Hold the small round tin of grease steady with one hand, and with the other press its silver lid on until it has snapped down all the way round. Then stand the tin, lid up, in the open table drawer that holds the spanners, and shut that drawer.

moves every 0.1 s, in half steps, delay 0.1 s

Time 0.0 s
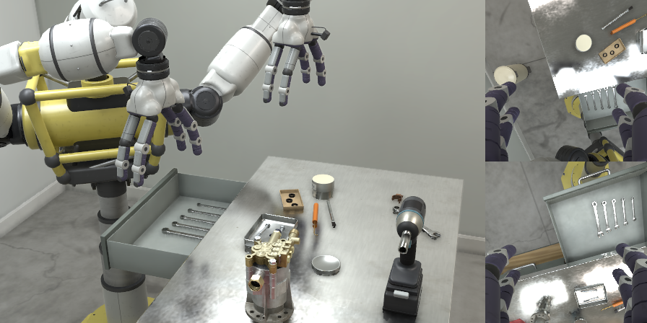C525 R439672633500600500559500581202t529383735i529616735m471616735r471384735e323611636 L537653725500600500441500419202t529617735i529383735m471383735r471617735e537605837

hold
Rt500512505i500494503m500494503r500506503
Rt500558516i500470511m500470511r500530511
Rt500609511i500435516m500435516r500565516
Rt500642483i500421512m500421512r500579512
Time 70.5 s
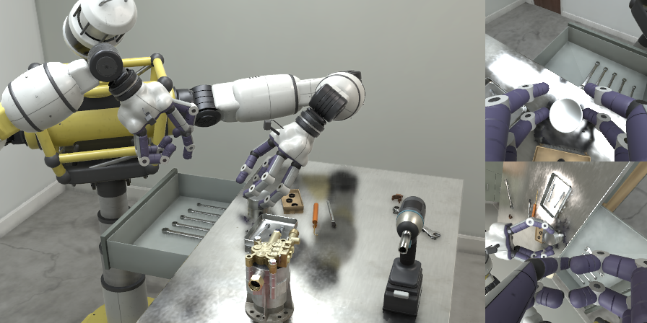C525 R454673645553583516421556476000t500500735i529518673m471518674r471482674e305654612 L501711661434574486479500598064t529546733i529457733m471452734r471548734e587673784

hold
hold
Lt500501501i500500501m500512498r500488498
Lt500502500i500497501m500511498r500490498
L500496500t500503501i500496502m500509499r500491499
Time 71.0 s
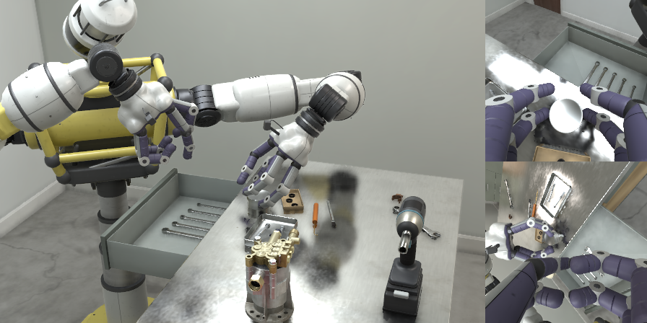C525 R454673645553583516421556476000t500500735i529518673m471518674r471482674e305654612 L501711661434574486479500598050t529540733i529464732m471452734r471548734e587673784

L500488500t500504501i500495501m500507499r500493499
L500478500
L500474500
L500476500t500499499i500500499m500509498r500491498
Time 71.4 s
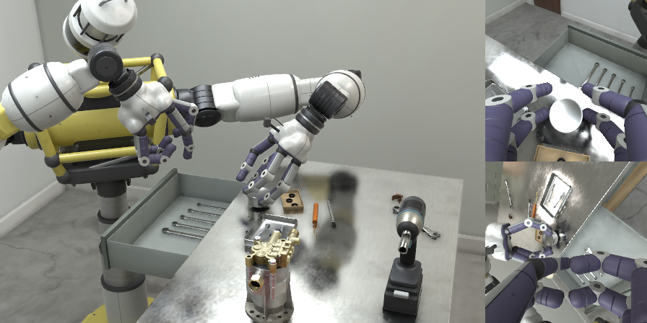C525 R454673646553583516421556476000t500500735i529518673m471518674r471482674e305654612 L501707661434574486479500598059t529544734i529459733m471452734r471548734e586672783

L500484500t500498499i500503499m500511498r500489498
L498492499t500497499i500504499m500512497r500488497
Lt500497499i500504499m500513497r500487497
hold
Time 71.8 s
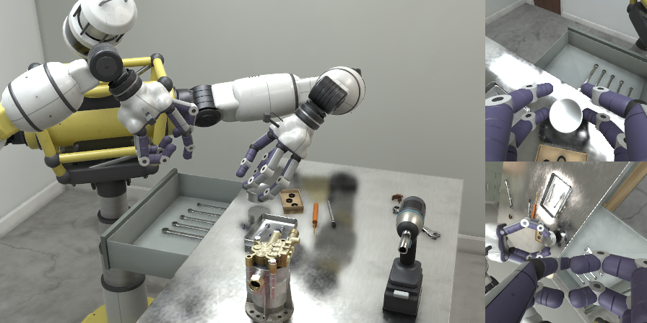C525 R454673645553583516421556476000t500500735i529518673m471518674r471482674e305654612 L501705661434574486479500598054t529542733i529462732m471452734r471548734e586671783

Lt500499500i500501500m500512498r500488498
Rt502494503i500501507m500502506r500498506 Lt500501501
Rt507476509i500515534m500515533r500485533
Rt517429511i500552558m500552558r500448558
Rt524402500i500578552m500578552r500422552
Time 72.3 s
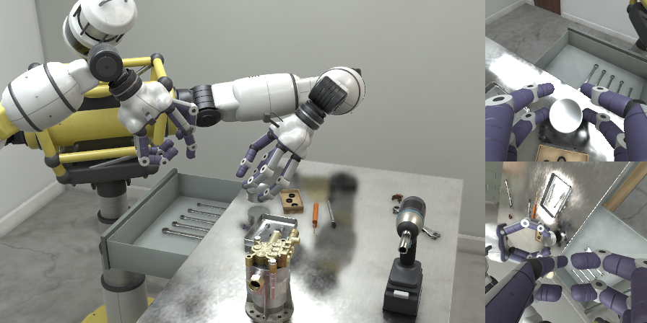C525 R454673645553583516421556476039t508471745i529535709m471534709r471466709e305654612 L500705661434574486479500598053t529541733i529464732m471452734r471548734e586671783

Rt518416492i500574527m500575527r500425527
Rt511459491i500544505
Rt506481493
Ri500512498m500512498r500488498
